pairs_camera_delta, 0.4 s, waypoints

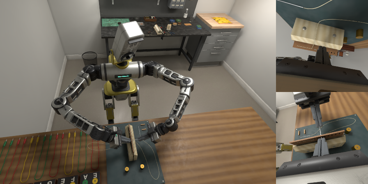R -60 289 899, 71 38 60, 18 72 -67, 1. L 14 283 912, -84 47 27, 18 72 -67, 1. Base. Camera 1808, 7 -69 -72

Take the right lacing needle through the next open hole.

R: position x=+0 y=+0 z=+0 rotation rx=+0.0 ry=-0.1 rz=+0.1 grip=-1 | L: position x=+0 y=+0 z=+0 grip=+10 | base forward=+0 left=+0 turn_left=+0.0
